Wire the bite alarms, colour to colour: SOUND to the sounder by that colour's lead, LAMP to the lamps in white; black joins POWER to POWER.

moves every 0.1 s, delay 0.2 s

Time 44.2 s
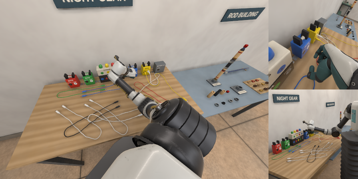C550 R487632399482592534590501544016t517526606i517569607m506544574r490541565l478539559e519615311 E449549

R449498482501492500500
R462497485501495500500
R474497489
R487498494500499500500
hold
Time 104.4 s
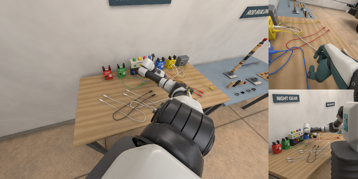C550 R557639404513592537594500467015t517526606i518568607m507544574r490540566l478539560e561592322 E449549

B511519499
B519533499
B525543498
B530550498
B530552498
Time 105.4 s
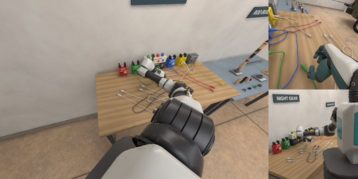C550 R558638405513592537594500467015t517526606i518568607m507544574r490540566l478539560e565592323 E449549

hold
hold
hold
hold
hold
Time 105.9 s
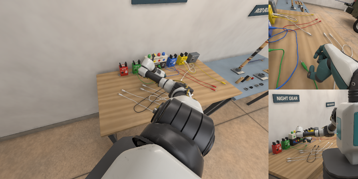C550 R557639404513592537594500467015t517526606i518568607m507544574r490540566l478539560e560592321 E449549

hold
hold
R501499500
R502503503500501500500
R503508507500502500500
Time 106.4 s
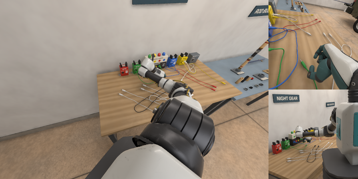C550 R557639404513592537594500467015t517526606i518568607m507544574r490540566l478539560e561592322 E449549

R505515511500504500500
R506521514500506500500
R506525513500506500500
R505525511
R504521506501501499500
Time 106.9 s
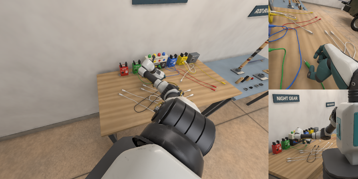C550 R559646409515592536592500461015t517526606i518568607m507544574r490540566l478539560e552597323 E449549

R502515503
hold
R500501499
hold
Rt500504501i500496501
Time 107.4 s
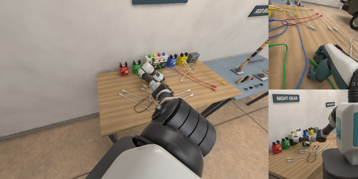C550 R561654412516592536591500460014t518527606i518568607m507544574r490540566l478539560e540600325 E449549

hold
Ri500495500
Rt499503500i500495500
Ri500495500
Ri501495500
Rt500503500i501495500
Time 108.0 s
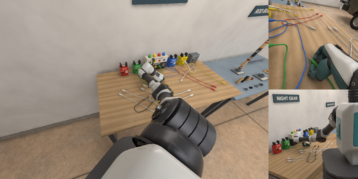C550 R561654412516592536592500460008t518530606i518562608m507544574r490540566l478539560e540600325 E449549

Rt500501499i500498499
Rt500508496i501493495m500500498r500500497l501501498
Rt501515492i502487491m500500497
Rt502516492i503487492m500500497r500500497l501500497
Rt502516493i501485492m500500497r500500497l501500497
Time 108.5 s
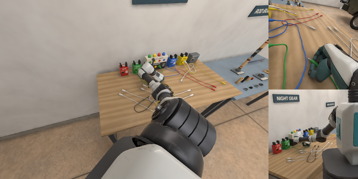C550 R561654412516592536591500460003t518533605i519557607m507544574r490540566l479539559e540600325 E449549

Rm500500497
Rt503513495i502486493m500500497r500500497l500500498
Rt504515493i503485491m500500497r500500497l500500498
Rm500500497l500500498
Rt502508496i502492495m500500499r500500499l500500499
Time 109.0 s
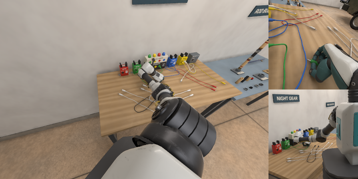C550 R561654412516592536591500460000t517535605i519556607m507544568r490540561l479540555e540600325 E449549

Rt499500500i501500500m500500502r500500502l500500501
R500499498t500498500i500502500r500500502
Rt500497500i500502500
Ri500501500
hold
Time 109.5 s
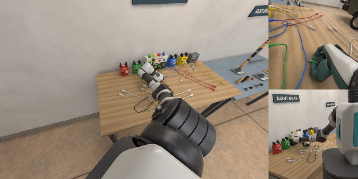C550 R561654412516592536591500460002t517535605i520558608m507544568r490540561l478540554e540600325 E449549

R499498497i499501500
R497498494
R497499492t501504500i500496499m500499505r500500504l501500504
Rt501509497i501490496m500500502r500501502l501500502
Rt502513494i502487493m500500498r500501498l500501499
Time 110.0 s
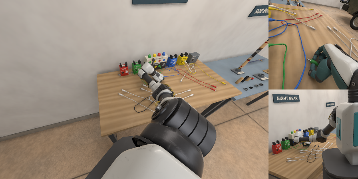C550 R561654411516592536592500460004t517532605i519559607m507544568r490540561l478540555e541600324 E449549

Rm500500497r500500497l500500498
Rt501512495i502489494m500500497r500500497l501501498
Rm500500497r500500497l501501498
Rt502513494i502487493m500500497l500501498
Rt502513494m500500497r500501497l500500498
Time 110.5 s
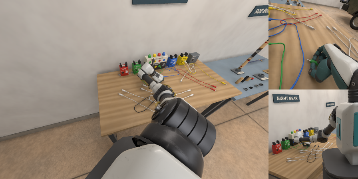C550 R560654410516592536591500460000t518535605i519556607m507544568r490540560l479540555e543601324 E449549

Rm500501498l500500498
hold
Rm500501499r499501499l500501499
R499498499
R496489499t502512494i503489493r500502499
R490479500500497500500
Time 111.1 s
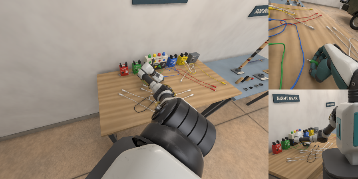C550 R560654410516592536591500460000t517535605i519556607m507545564r490542556l478541551e543601324 E449549

R476468504500490501500t501507497i501492496m500500499
R462466507500481503500t501503499i501496498
R450473509500472505500
R445486510500468505500t501505498i501495497
R440496510500466506500t501504498i501495498
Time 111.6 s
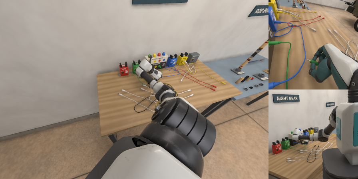C550 R552645412510592537596501471001t517535606i519556608m507545562r490543556l478542551e545600323 E449549

R437501510501468506500t501505497i501494497
R439503508501475505500i501495497
R445505506501483504500t501506497i501494496
R457503503500491502500t501505498i501495497
R471502501500496501500t501504498i501496498
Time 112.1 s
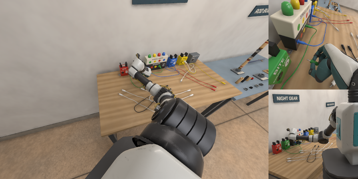C550 R523643417483592536597510521001t517535606i519557608m507545562r490543556l478542551e541604321 E449549

R485500499
hold
R500498499t500504498
hold
hold
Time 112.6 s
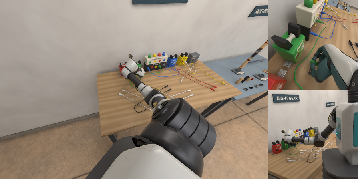C550 R510644418478592534595512529001t517535606i519557608m507545562r490543556l478542551e531606321 E449549

hold
R498498504501500501500
R496498511502501501500
R494498515
R494498516
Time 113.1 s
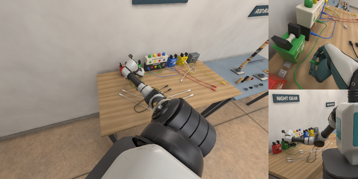C550 R510644419478591534595512529001t517535606i519557608m507545562r490543556l478542551e530606321 E449549

R495498512
R497497508
R498497505
R499497504
hold
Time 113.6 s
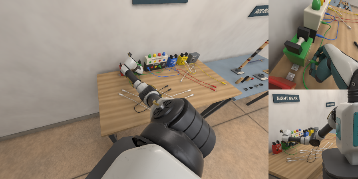C550 R507644426478591535595512528001t517535606i519557608m507545562r490543556l478542551e522603324 E449549

R499498501
R499498500t502505498i501494497
Rt502506497
Rt502507497i501492496
R499498500501501500500t503513493i502487492m500500501r499499501
